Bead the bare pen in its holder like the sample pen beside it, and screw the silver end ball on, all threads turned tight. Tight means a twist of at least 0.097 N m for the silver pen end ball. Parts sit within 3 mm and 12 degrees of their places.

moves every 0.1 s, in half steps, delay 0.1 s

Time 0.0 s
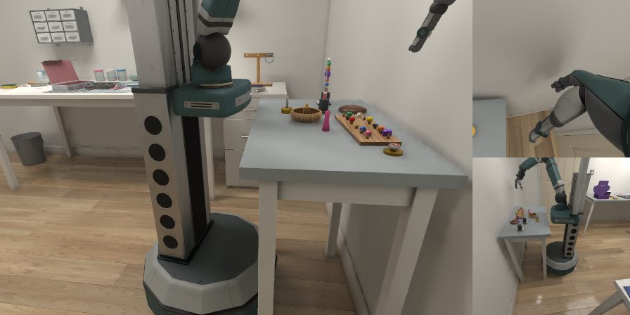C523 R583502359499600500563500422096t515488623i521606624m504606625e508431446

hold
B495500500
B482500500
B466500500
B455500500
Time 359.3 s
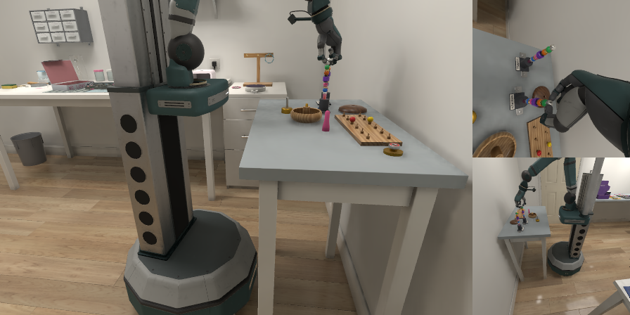C523 R577519488494594465583524550005t518530606i519557608m506544574e479422485

Rt500505498i500496497
Rt501513495i502491493m500500497
Rt502519491i504485488
Rt502516492m500500497
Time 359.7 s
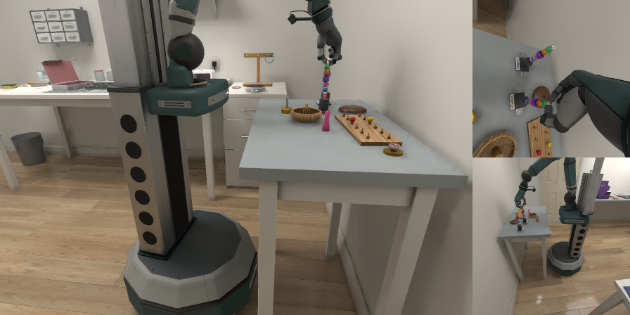C523 R577519488494594465583524550003t518531606i519555608m506544573e479422485

Rt501516491i502481488m500500497
Rt502518490i504480486m500500497
Rt503518489i505480485m500500497
Rm500500497
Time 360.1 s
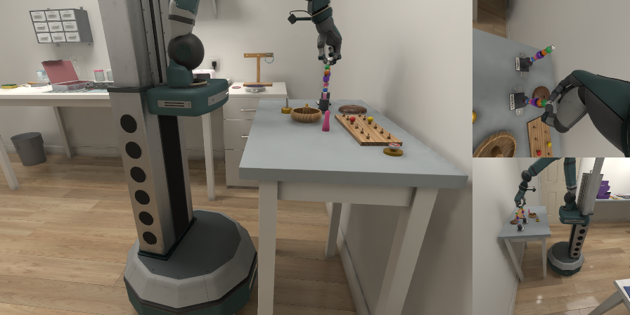C523 R577519488494594465583524550002t517533607i519556609m506544569e479422485

Rm500500497
R502500498504510502500
R502500498510524501500m500500497
R500500496514530500500
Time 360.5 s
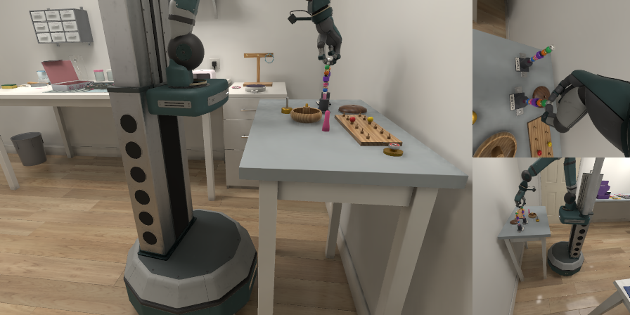C523 R577519488493594466585524548002t517533607i518556610m506544566e479422485

R500500496516532500500
R500500496516534500500m500501499
R500500496516534500500
R499500494514532500500
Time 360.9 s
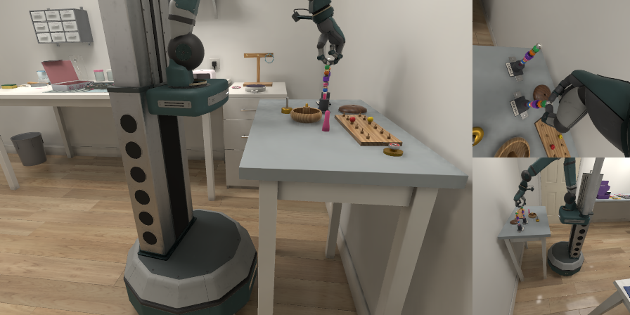C523 R577519488486597479594520529002t516533608i518556609m506544563e479422485

R499500494514532500500
R500502496516534500500
R500502496516534498500
R500500496514532498500
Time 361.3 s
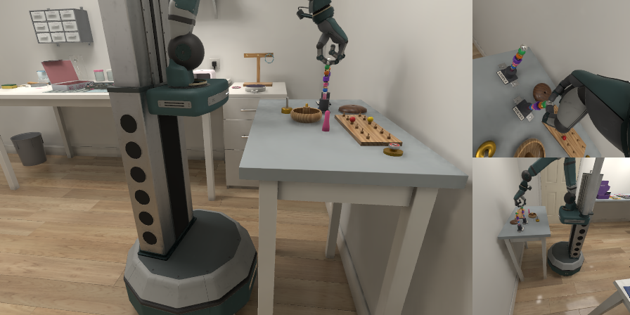C523 R576519488483598494598518508002t515533608i518556609m506545563e479422484

R500500496514532500500
R500500496514532500500
R500500496514532500500
R500500496516532498500
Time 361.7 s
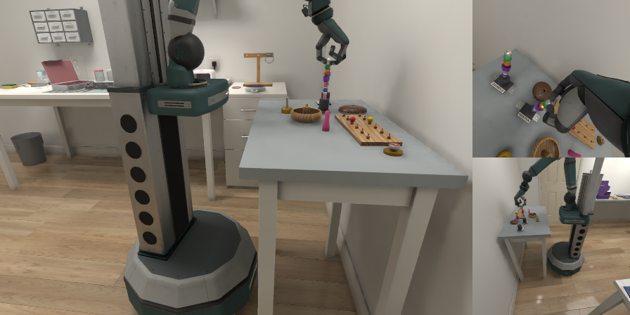C523 R576519488483598509597518487001t515534607i518555609m506545563e478422484

R500500496514532498500
R500498496510522499500
R500498498504510500500
hold
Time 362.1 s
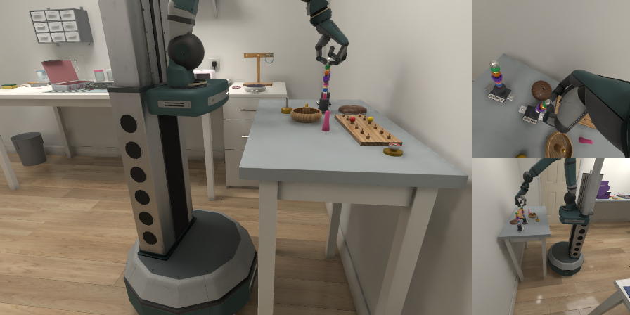C523 R576520488487597522593520468001t515534607i518555609m506545563e477422484

hold
R500498500504508500500
R500498500508518499500
R500498498512522499500
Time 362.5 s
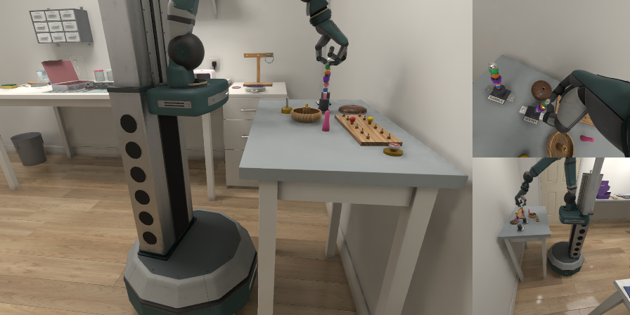C523 R576520488488596525592521465001t515534607i518555609m506545563e477422484

R502498498512524499500
R502496500512524499500
R502496500510522499500
R502496498506512499500
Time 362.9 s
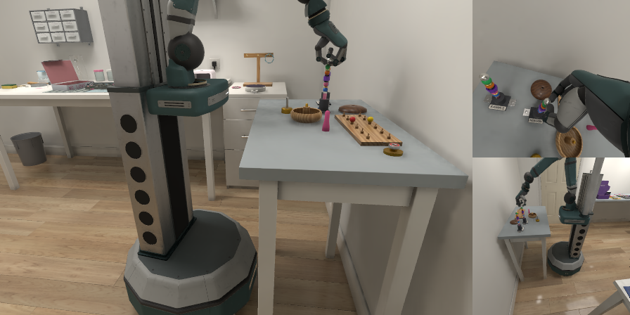C523 R576520488493594534584524452000t516534607i519554609m506545563e476422484

R502496500502504500500
hold
hold
hold
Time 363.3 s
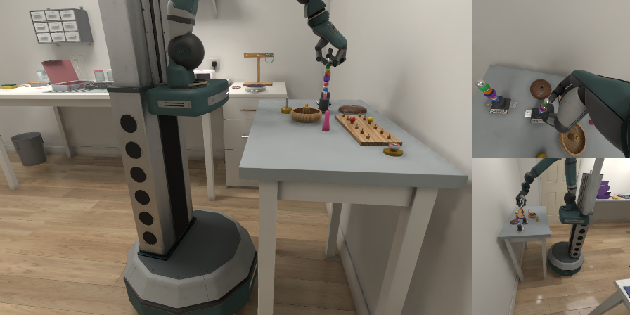C523 R576520488495593538581526447000t516534607i519554609m506545563e476422484

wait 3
Rt506517490i504483488
Rt503508496i502491495
Rt500499500i500501500
Rt499498500i499502500
Rt499495501i499505500
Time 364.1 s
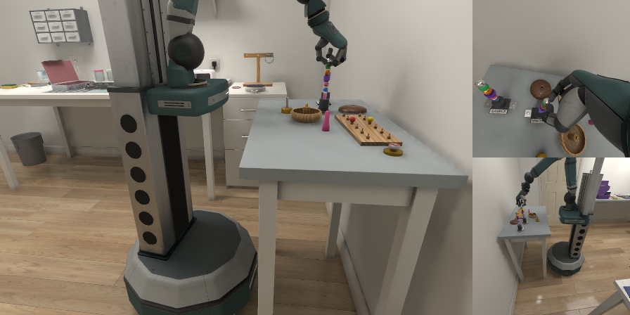C523 R576520488495593538581525447001t516533607i519554609m506545563e476422484

R500498500t500489499i498514499m500499503
Rt501489498i498517498m500499507
Rt501493499i498511499m500498507
Rt502500500i500503500m500500506
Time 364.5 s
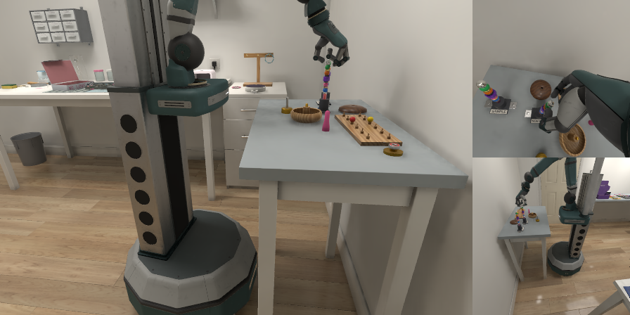C523 R576519488495593537581525448019t516523606i517569608m506544568e476422484

R502498500496490500500m500500505
R502494502490478501500t501502500i500498500
R502492504486470502500
R502492504484466502500t500501500
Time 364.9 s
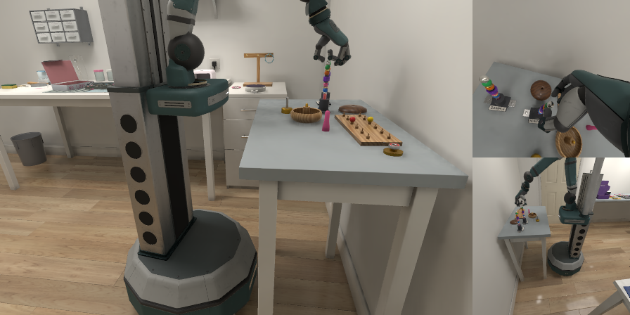C523 R577519488491594532586523455017t517524606i517570608m506543573e476422484

R502492504484466502500
R502492504484466502500
R500492502484466504500m500500501
R500492502484466504500
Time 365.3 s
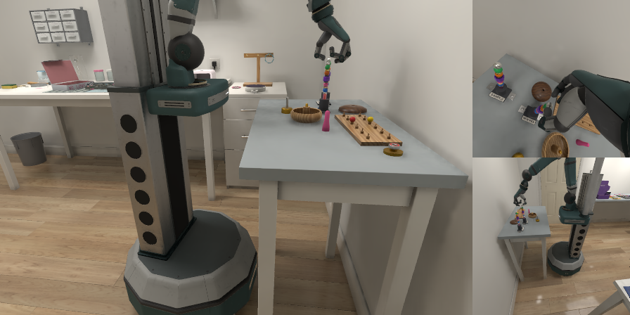C523 R577517488483597517595520476016t517525606i517569608m506543574e477422484

R502494504484466502500
R501494506484466502500
R500494504488474501500
hold
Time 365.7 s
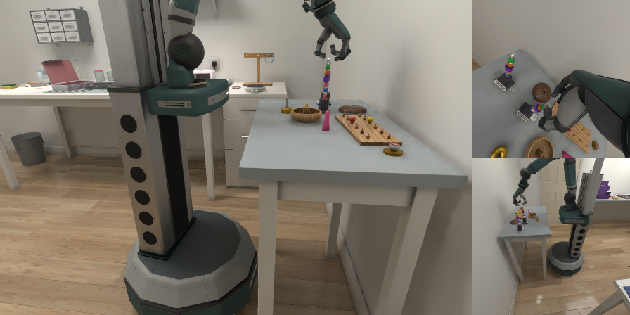C523 R577516488479598502598521498016t517525606i517569608m506543574e478422484

hold
R500500500500500500500
Rt500499502i500502503m500500501
Rt501493509i500510511m499502513
Rt501480517i501523517m499512534
Rt501471515i504530512m499542546
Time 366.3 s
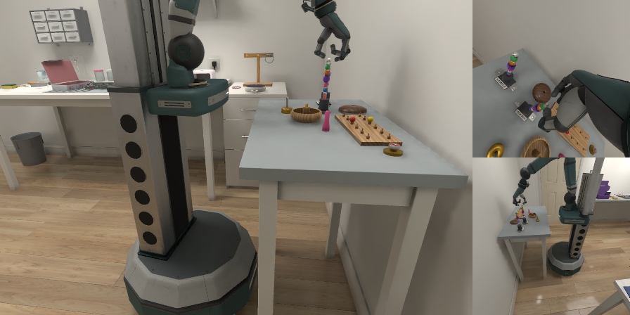C523 R577516488479598500598521500020t517523609i517573613m506543578e479422484

Rt498472507i505522505m501555535
Rt498482500i503510500m501549516
Rt497491498i504505499m501527502
Rm501512500
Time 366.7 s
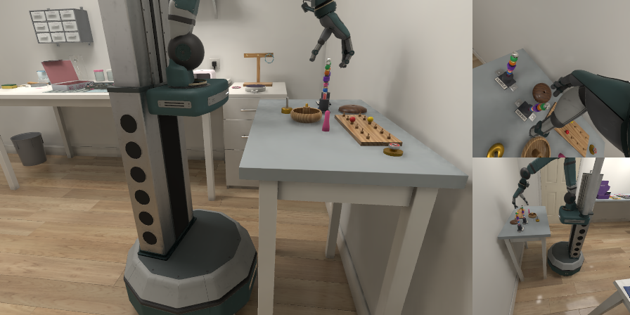C523 R577516488479598500598521500092t517491624i521603625m506595625e479422484

hold
hold
R500500502496492500500t500518502i500484501m500488500
R500500502494484503500
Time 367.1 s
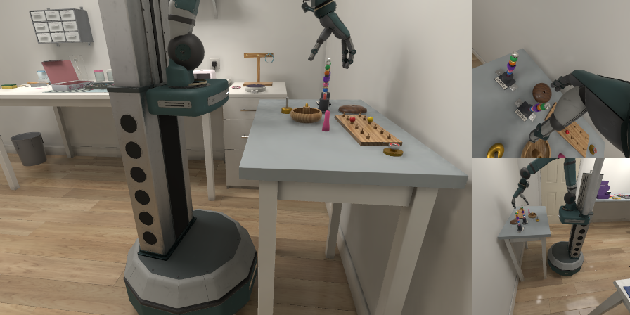C523 R577516488479598500598521500096t515488623i524606624m507607625e479422484

R500500502492482503500t500516501i500487500m500489500
R500500502492482503500t500511500i500489500m500488500
R500500502492482503500t500512500i500488500m500488500
R500502502492480503500t500513500i500488500m500488500
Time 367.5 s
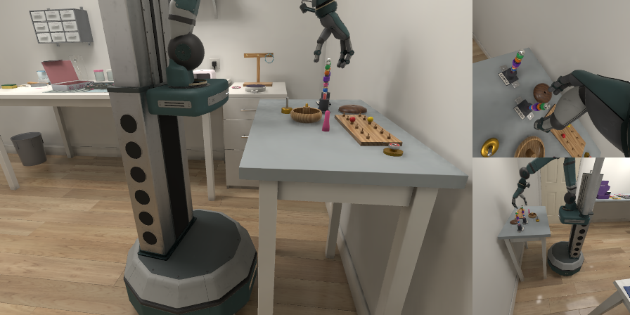C523 R577516488478597492597523511067t515507625i524588625m507592626e480422485

R500502502492480503500t500511500i500488500m500488500
R500502504492482503500t500509500i500489500m500488500
R500500504492482503500t500507500i500495500m500488500
R500500502492482503500t500503500i500496500m500494500
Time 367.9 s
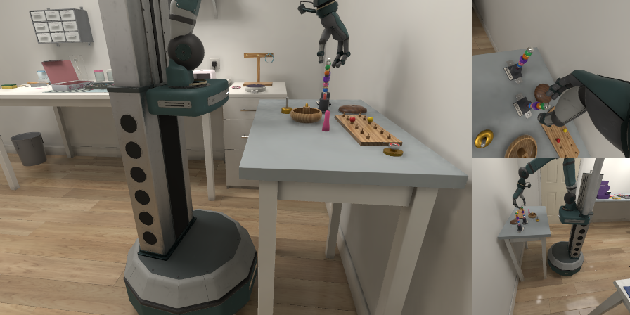C523 R577516489478596484594526523038t515521625i524572625m506576626e481423485

R498500502492482501500t501500500i500499500m500498500
R498502502492480501500t501503499i500496499m500498499
R500502502492480503500t500500499i500499500m500499500
R500500502494482503500t500504499i500498500m500497499
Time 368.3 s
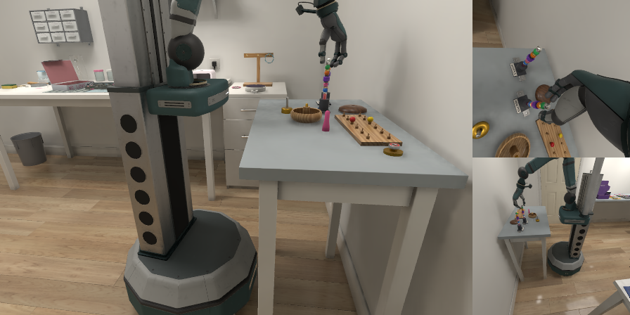C523 R577516489479595475589529535029t515524624i524568625m506570625e482423485

Rt500507499i500498500m500497499
Rm500497499
R500500500500500500500t500497501i500501500m500501501
Rt500495501
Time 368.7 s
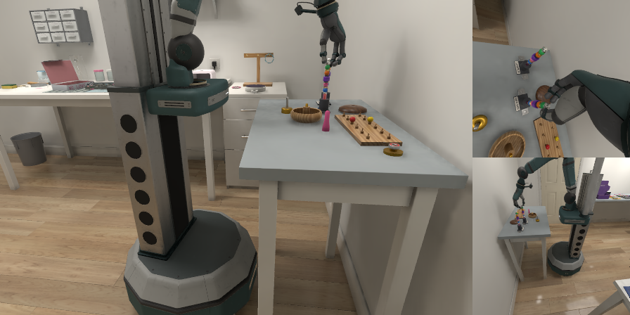C523 R577516489480594471586531541020t516530623i524566625m506566624e482423485

hold
hold
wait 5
R500500498t500505500i500496500m500495500
hold
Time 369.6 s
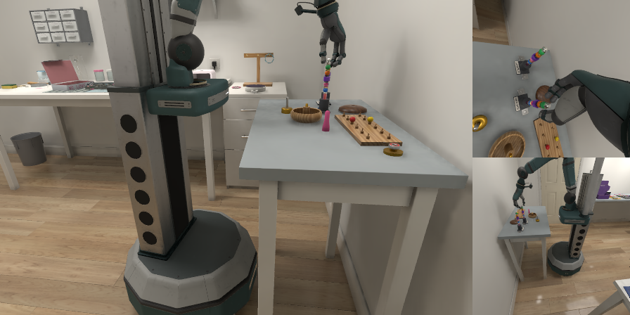C523 R577516489480594471586531541027t515526624i524567625m506568626e482423485

R500500498t500505500i500496500m500494500
Rt500504500i500496500m500494500
Rt500504500i500496500m500494500
Rt500504500i500495500m500494500
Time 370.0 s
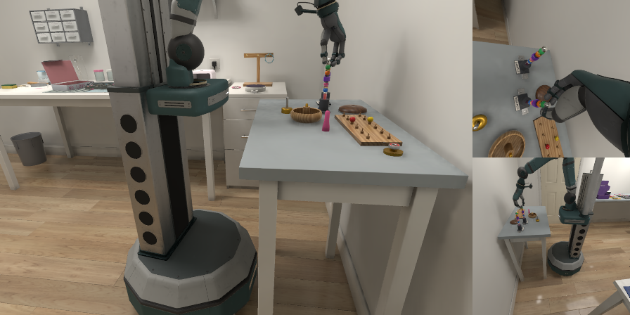C523 R577516489480594471586531541014t516532624i524562625m506560626e482423485

Rt500504500i500495500m500494499
Rt499499500i500495500m500499499
Ri500495500
Rt500508498i499498499m500496498
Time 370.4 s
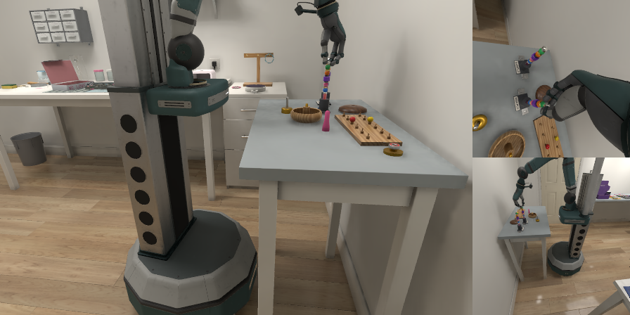C523 R577516489480594471586531541009t515532625i524557626m507556625e482423485

Rt502521493i498494497m499490496
Rt503526490i498492496m499488495
Rt503523491i498490496
hold
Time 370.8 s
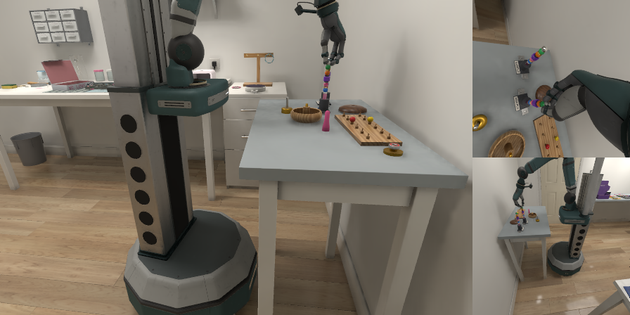C523 R577516489481594471586531541004t516536624i524557625m506555625e482423485

Rt502522491i497488495m499489495
R500502500500502500500t502523491
R500502498504512502500t502524490m499489494
R502500496508524501500t502526489i498487495m499489494
R502500496510530501500t503528487i497485494m499487493
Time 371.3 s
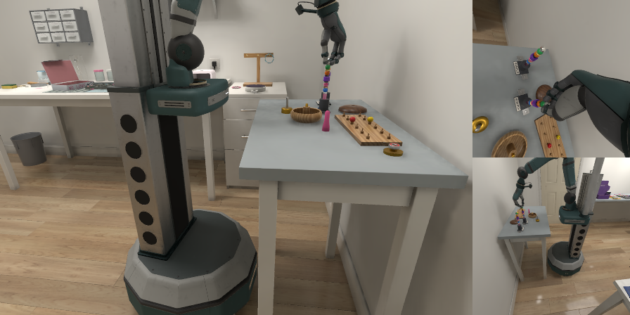C523 R577516489478594474588530537004t516536624i523557625m506553625e483423485

R502500496510530499500t503529486i497485493
R502502496510530499500t503528487i496482492
R501502494510532501500i496479490m501499500
R505504493512532501500i498491496m500499500
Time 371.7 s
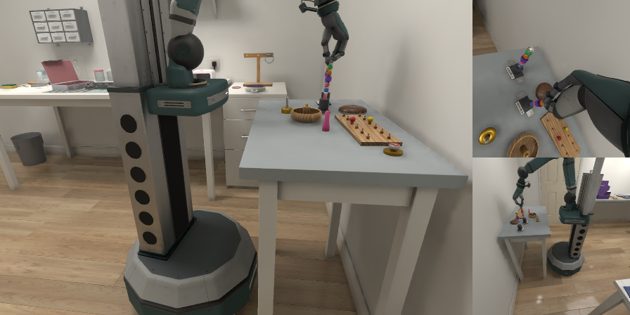C523 R576516488474596487594528519000t516546620i523550623m505541618e482423485

R506504495510532501500i498491496
R505506493510530501500m500498500
R505504493510530499500i498489495
R506502495508520499500
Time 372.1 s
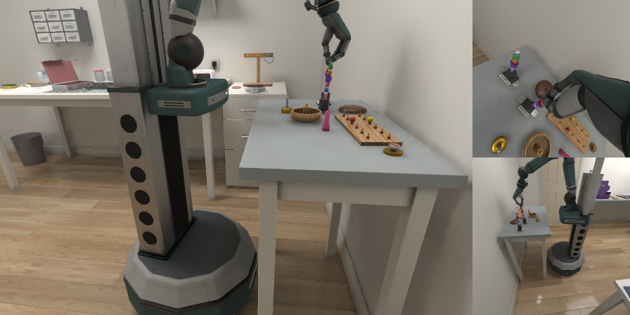C523 R576516488472596500596528499000t516548620i522548622m504541619e482423484

Ri498493497
Rt503518491
Rt500490504i501503503m502511506
Rt501501501i500502501m502508504
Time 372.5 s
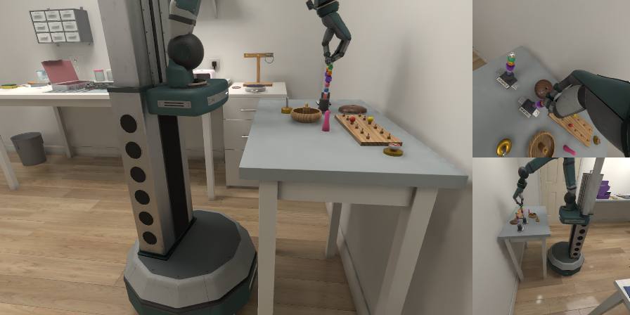C523 R576516488472596504596528494000t516548620i522548623m504541619e481423484

R502502500t501510496i499497498m501503501
R496504502t501509497i499499499m501503502
R492504503t501506498
R492504503500498500500t501502500i500499500m501503503
